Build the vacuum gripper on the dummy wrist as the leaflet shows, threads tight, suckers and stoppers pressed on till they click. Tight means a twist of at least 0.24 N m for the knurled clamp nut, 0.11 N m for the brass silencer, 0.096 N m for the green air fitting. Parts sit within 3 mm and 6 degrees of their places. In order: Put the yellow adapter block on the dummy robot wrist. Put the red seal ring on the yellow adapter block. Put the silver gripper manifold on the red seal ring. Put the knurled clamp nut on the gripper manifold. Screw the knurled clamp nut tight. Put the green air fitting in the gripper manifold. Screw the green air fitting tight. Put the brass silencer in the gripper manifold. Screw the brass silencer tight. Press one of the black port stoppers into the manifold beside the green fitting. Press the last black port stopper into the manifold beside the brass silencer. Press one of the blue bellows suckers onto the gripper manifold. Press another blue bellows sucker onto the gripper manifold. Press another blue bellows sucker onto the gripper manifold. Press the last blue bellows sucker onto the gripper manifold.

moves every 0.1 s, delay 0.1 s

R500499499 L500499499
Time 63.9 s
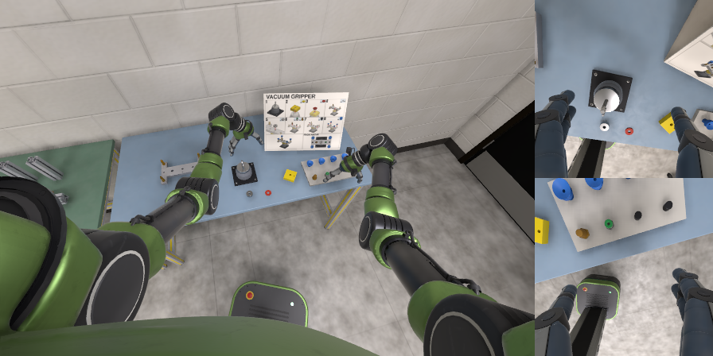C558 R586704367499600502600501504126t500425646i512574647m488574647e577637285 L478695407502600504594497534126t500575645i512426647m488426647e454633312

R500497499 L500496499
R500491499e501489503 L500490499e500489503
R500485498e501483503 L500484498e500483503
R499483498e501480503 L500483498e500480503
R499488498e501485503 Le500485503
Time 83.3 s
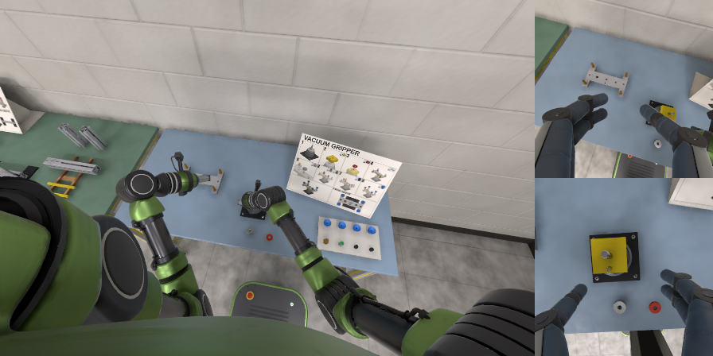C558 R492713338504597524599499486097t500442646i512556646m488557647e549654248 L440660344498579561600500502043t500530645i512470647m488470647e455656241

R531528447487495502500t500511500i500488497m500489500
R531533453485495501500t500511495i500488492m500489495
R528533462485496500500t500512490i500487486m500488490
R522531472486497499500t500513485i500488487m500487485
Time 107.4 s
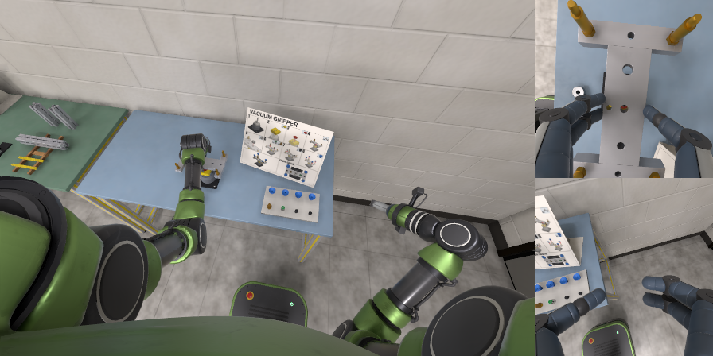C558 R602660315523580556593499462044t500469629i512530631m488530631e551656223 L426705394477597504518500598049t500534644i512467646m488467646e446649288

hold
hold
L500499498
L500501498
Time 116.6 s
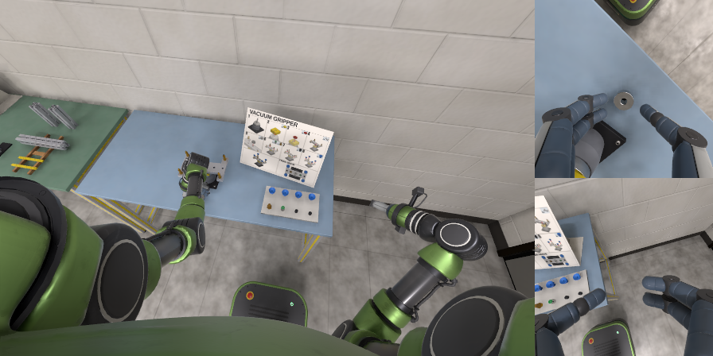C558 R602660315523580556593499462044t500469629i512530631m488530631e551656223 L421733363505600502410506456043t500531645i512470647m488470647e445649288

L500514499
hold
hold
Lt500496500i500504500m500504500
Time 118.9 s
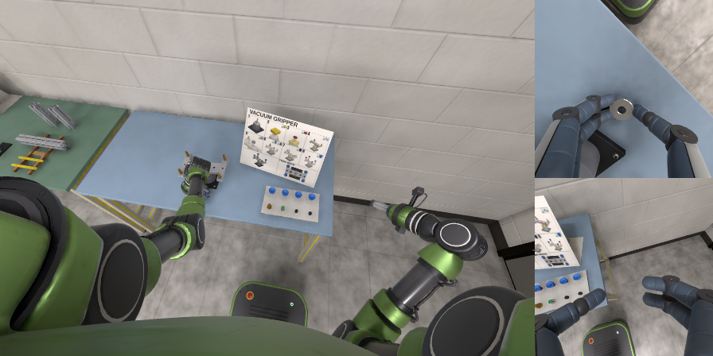C558 R602660315523580556593499462044t500469629i512530631m488530631e551656223 L421738363505600503411506456021t500518644i512480646m488481646e444648290

L491451492505488499500
L485444493507480498500
L479439500509474497500
L478440516511470497500
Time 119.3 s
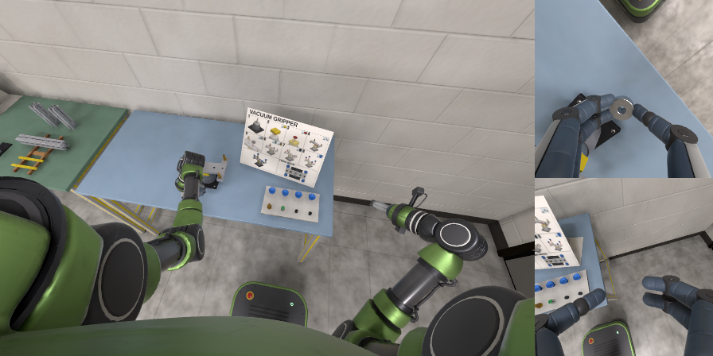C558 R602660315523580556593499462044t500469629i512530631m488530631e551656223 L418724362506600508416509447021t500518644i512480646m488481646e444651283

L479447531512467496500
L486461549512465496500
L493475560510464496500
L501486564507461496500
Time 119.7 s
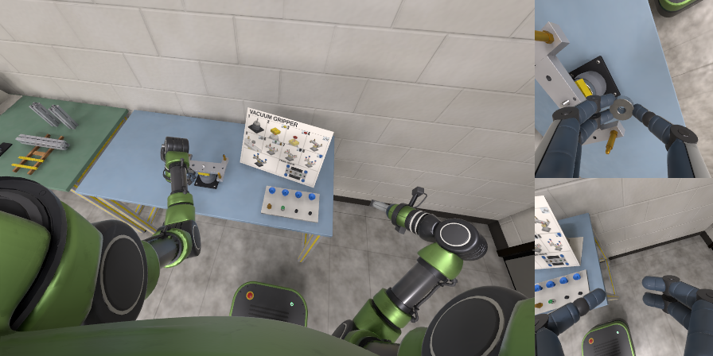C558 R602660315523580556593499462044t500469629i512530631m488530631e551656223 L412707370504597523440520423021t500518644i512480646m488481646e441649288

L505492561503458495500
L507494549500456494500
L506495535498455493500
L506496521496454493500
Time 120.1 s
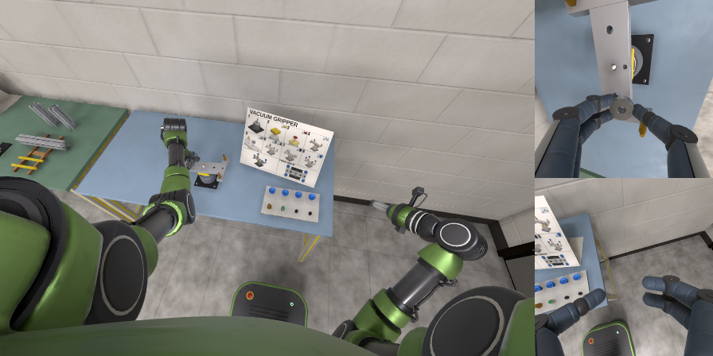C558 R602660315523580556593499462044t500469629i512530631m488530631e551656223 L413704390497596528479527406021t500518644i512480646m488481646e437637307

L506496511495454493500
L507496503495454493500t500475489i500524490m500524490
L507495498496454493500
L508494495496454493500
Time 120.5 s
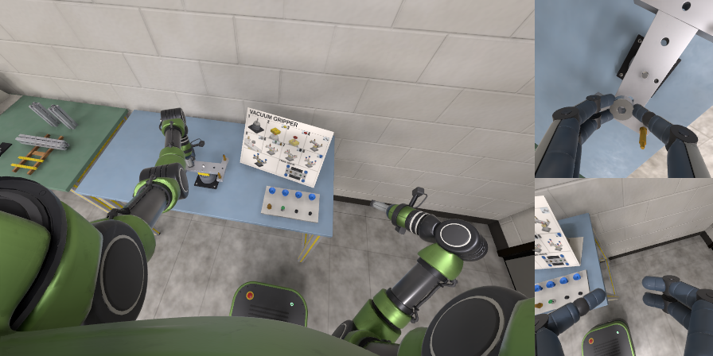C558 R602660314523580556593499462044t500469629i512530631m488530631e551656223 L414703396492597521530522407021t500519644i512480646m488481646e434625318

L507493494496454494500
L507493494497454494500
L507494494497454495500
L508495495498454495500
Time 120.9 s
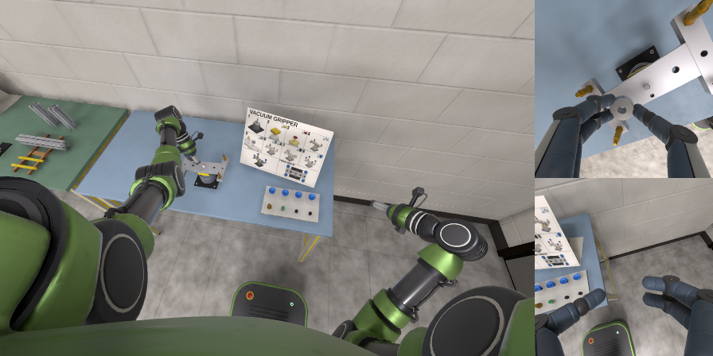C558 R602660314523580556593499462044t500469629i512530631m488530631e551656223 L417702395490599512572515433021t500519644i512480646m488481646e432625318

L508496496498454496500
L508497497499454496500
L508498498499454497500
L508498499499454497500
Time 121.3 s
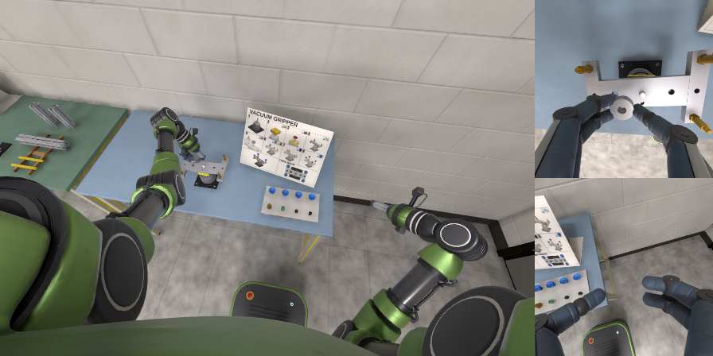C558 R602660314523580556593499462044t500469629i512530631m488530631e551656223 L419701394490599504597511476021t500519644i512480646m488481646e432630313

L508498499500454498500
L508498500500453498500
L508498500500453498500
L508498500500453499500
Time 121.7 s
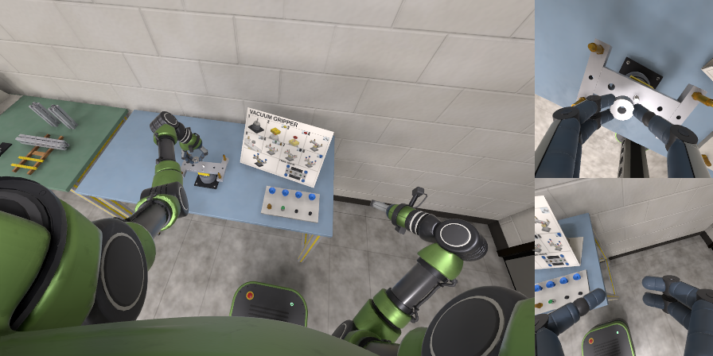C558 R602660315523580556593499462044t500469629i512530631m488530631e551656223 L421700394492600499596508527021t500519644i512480646m488481646e433636307

L508498500501454499500
L507498500501454499500
L507498500501454499500
L506498500501454500500
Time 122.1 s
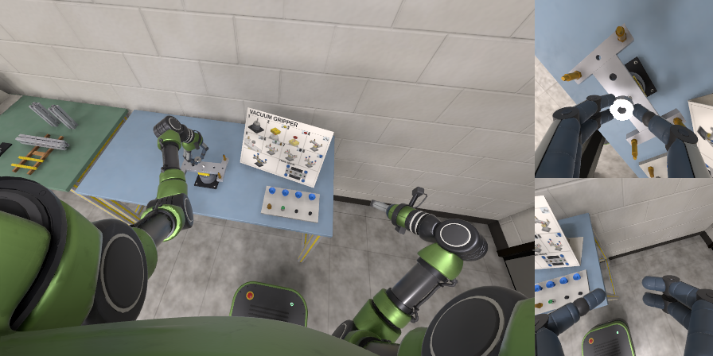C558 R602660315523580556593499462044t500469629i512530631m488530631e551656223 L423700394494600495575508566021t500519644i512480646m488481646e436641301

L506499500501455500500
L505502500501459500500
L504506500501465500500
L503511499501476500500
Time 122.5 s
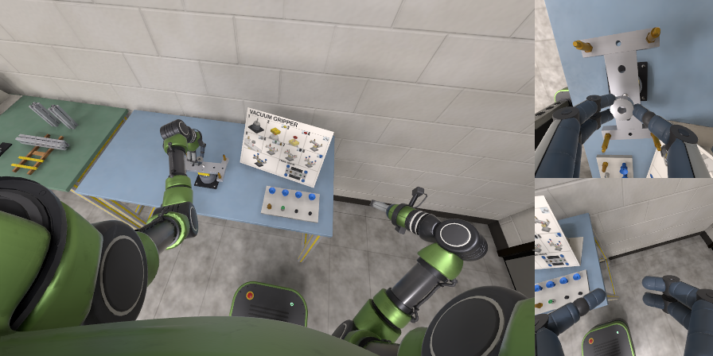C558 R602660315523580556593499462044t500469629i512530631m488530631e551656223 L425700394498600494534507594021t500519644i512480646m488481646e440644297

L502514499501486500500
L501512498
L500507499
hold
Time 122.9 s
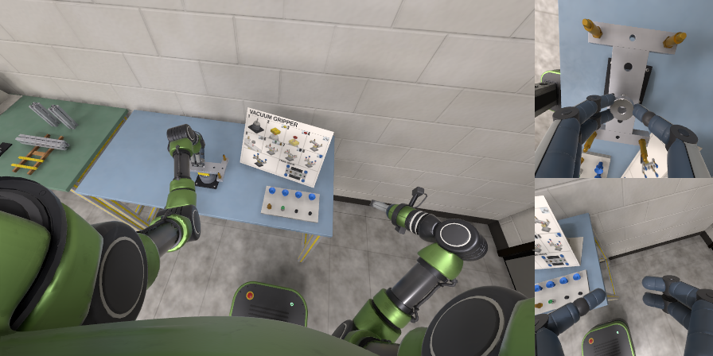C558 R602660315523580556593499462044t500469629i512530631m488530631e551656223 L426704395500600494508506600021t500519644i512480646m488481646e441645295

hold
hold
L500502499500500499500
L499504499499500497500
L499506499
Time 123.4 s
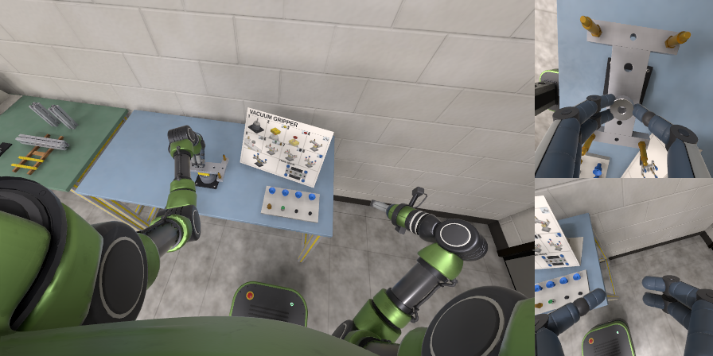C558 R602660315523580556593499462044t500469629i512530631m488530631e551656223 L426705395500600494507506600021t500519644i512480646m488481646e441645295

L499506499
L500508499
L500508499
L500507499
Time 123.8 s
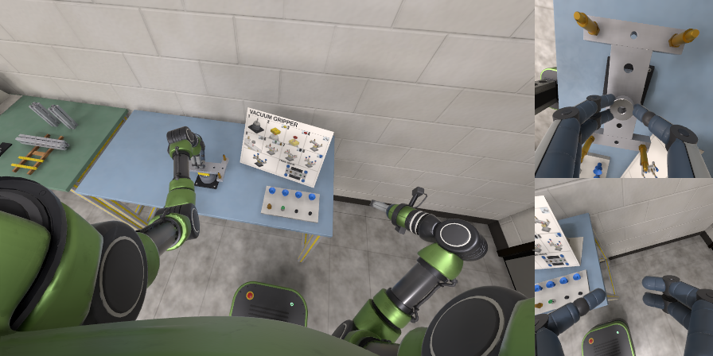C558 R602660315523580556593499462044t500469629i512530631m488530631e551656223 L425708395502600493507507599021t500519644i512480646m488481646e441644296

hold
hold
hold
hold
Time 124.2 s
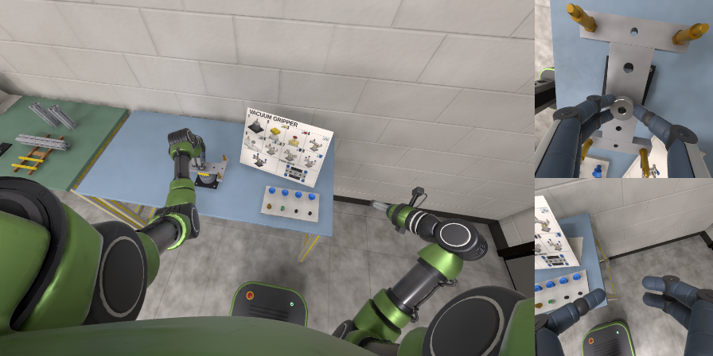C558 R602660315523580556593499462044t500469629i512530631m488530631e551656223 L425710395502600493507507599021t500519644i512481646m488481646e440644297

L500500499
L500501499500501500500
L500501499500511500500
L500501499500524500500
L500501499500542500500
L501501498500557500500
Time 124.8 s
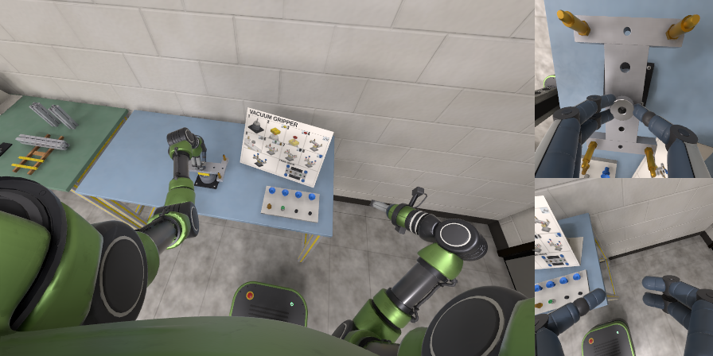C558 R602660315523580556593499462044t500469629i512530631m488530631e551656223 L426710395501600493516507598021t500519644i512481646m488481646e440644297

L501501498500567500500
L501501498500572500500
L500501498500573499500
L500501498500574499500
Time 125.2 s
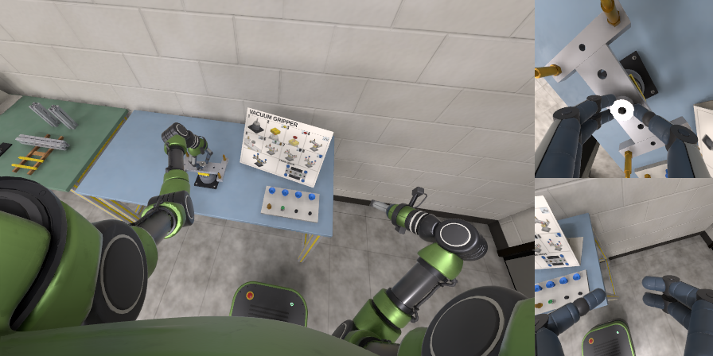C558 R602660315523580556593499462044t500469629i512530631m488530631e551656223 L426710394494600493579509560021t500519644i512481646m488481646e436639304

L500501498500574499500
L500501498500572499500
L500500498499563499500
L500500498499550499500
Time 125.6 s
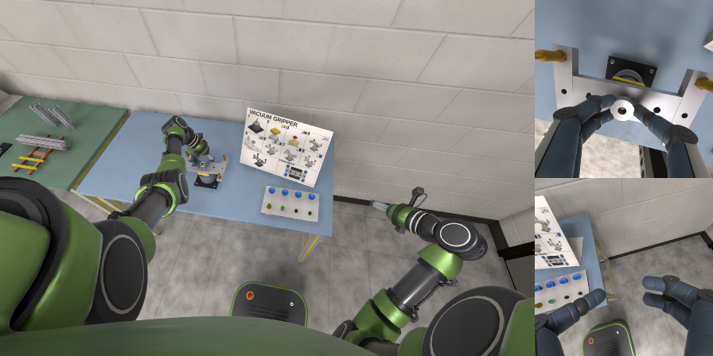C558 R602660315523579556593499462044t500469629i512530631m488530631e551656224 L426710395491600499599509486021t500519644i512481646m488481646e433629316

L500500498499532499500
L500500499499517499500
hold
hold
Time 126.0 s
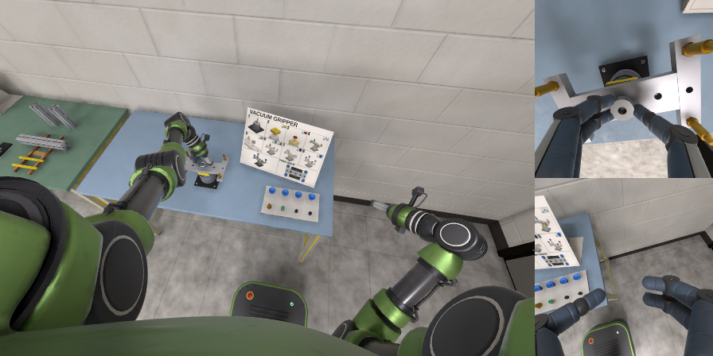C558 R602660315523580556593499462044t500469629i512530631m488530631e551656223 L426710394492600501588507453021t500519644i512481646m488481646e433619324

L500500499
hold
Lt500487496i500512496m500512496
Lt500499500i500501500m500501500
Lt500501500i500499500m500499500
Lt500502500i500497500m500497500
Lt500503500i500496500m500496500
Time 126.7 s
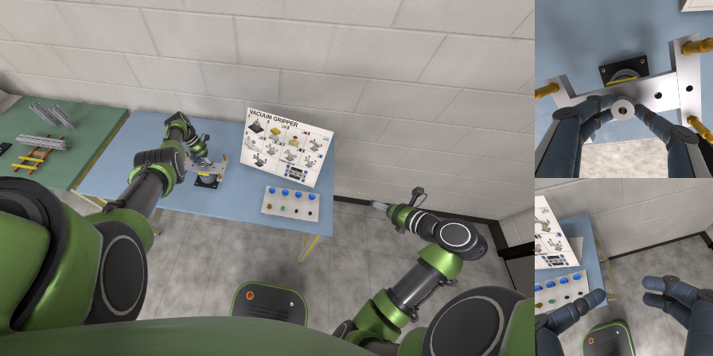C558 R602660315523580556593499462044t500469629i512530631m488530631e551656223 L426710394492600501587507452023t500521645i512480646m488481646e433617325

hold
Lt500502499
Li500498500m500498500
L500498498501495501500t500501500m500498500
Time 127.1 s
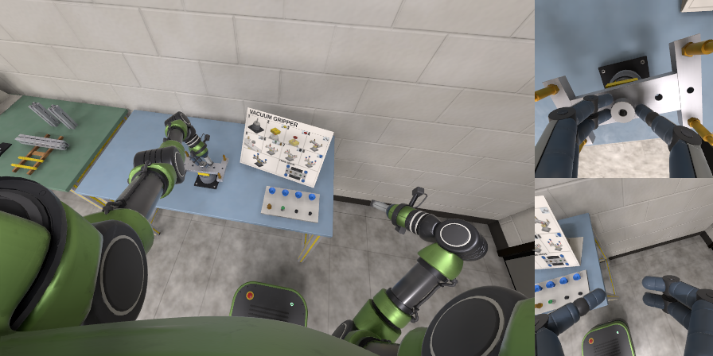C558 R602660314523580556593499462044t500469629i512530631m488530631e551656223 L426710394492600501587507452030t500524645i512477646m488477647e433617325

L500496498503484501500t500501501
L501494498504470503500t500501501i500499500
L501495498504452505500t500501501
L501495499502438505500
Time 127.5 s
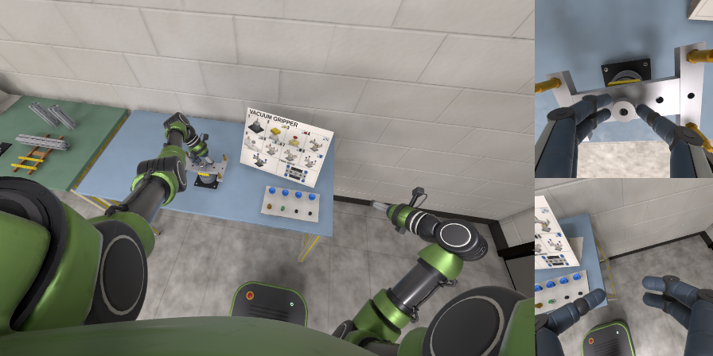C558 R602660314523580556593499462044t500469629i512530631m488530631e551656223 L426710394491600502593509464033t500526645i512475646m488475647e434624319

L501497500501429503500
L501498500501426501500
L501499500501425500500
L501499500501424500500
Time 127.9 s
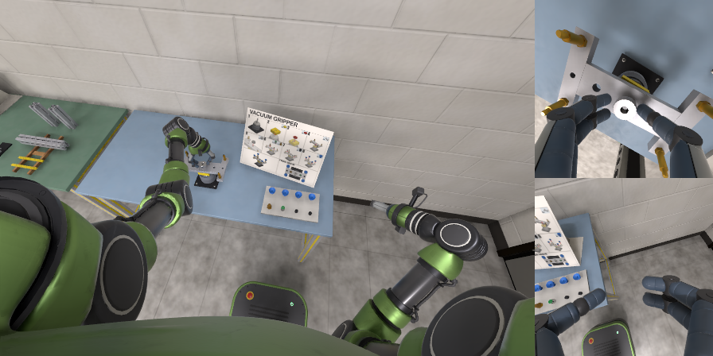C558 R602660315523580556593499462044t500469629i512530631m488530631e551656223 L426709394486599495593514534034t500526646i512475646m488475647e436635308

L500499500501424500500
L500499500501428500500
L500500501502439500500
L501500501502454500500t500494500i500504500m500505500
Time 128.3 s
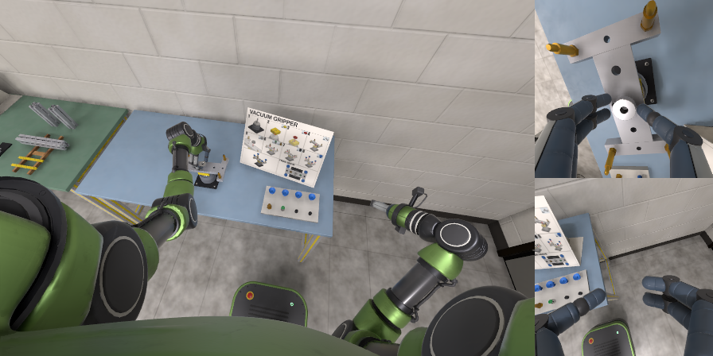C558 R602660315523580556593499462044t500469629i512530631m488530631e551656223 L425709394494599486538515591034t500526646i512475646m488475647e439641302

L501500501502472500500
L500500500i500504500m500505500
Lt500494500i500504500m500505500
Lt500496499i500502500m500503499
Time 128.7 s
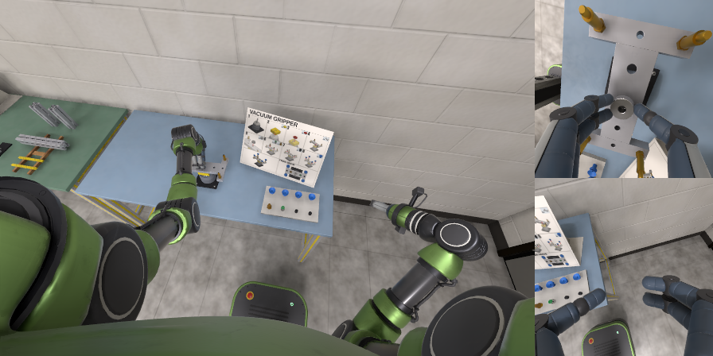C558 R602660315523580556593499462044t500469629i512530631m488530631e551656223 L426709395500599487499513599026t500521646i512478646m488478647e441642300

Lt500486494i500510497m500512496
Lt500476488i500518493m500520492
Lt500472485i500522491m500524490
L500499498500505500500
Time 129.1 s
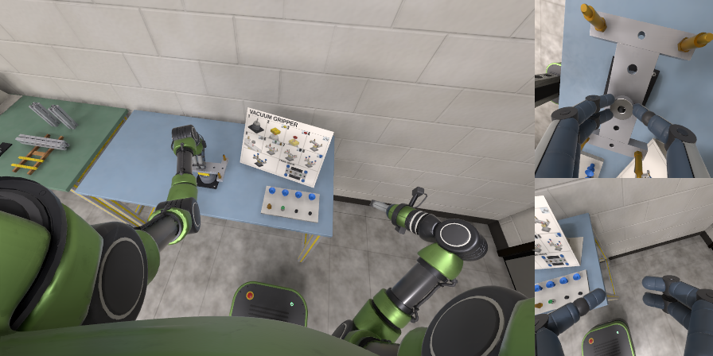C558 R602660315523580556593499462044t500469629i512530631m488530631e551656223 L426709395500599487498513599022t500519645i512479646m488479646e441642300

L501498498500515500500t500474487i500522491m500524490
L501498497499531500500
L501498497499549500500
L502499497500564500500
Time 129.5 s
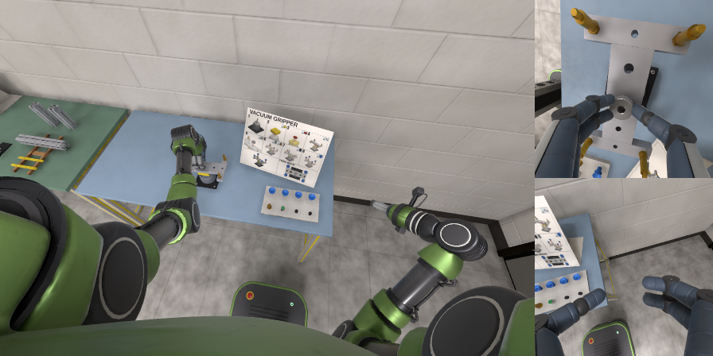C558 R602660314523580556593499462044t500469629i512530631m488530631e551656223 L426709395498599486511514598021t500518644i512480646m488480646e441642300

L502499496500572500500
L501498496501576500500
L501498496500578499500
L500498496500578499500
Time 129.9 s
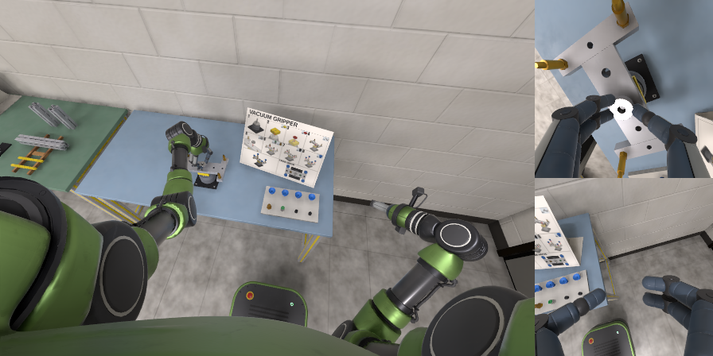C558 R602660314523580556593499462044t500469629i512530631m488530631e551656222 L426709394488599490573515567021t500519644i512480646m488480646e438639303

L499498496499578499500
L499499497499578499500
L498498497499578499500
L498498497499578499500
